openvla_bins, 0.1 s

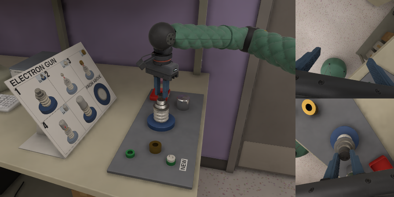R 50 -20 864, 2 87 50, -75 -32 58, 25. L -274 117 295, 2 87 49, -10 -49 87, 110. Camera 557, -2 -87 -49

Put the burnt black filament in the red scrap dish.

128 120 124 128 128 128 49 128 128 128 128 128 128 255
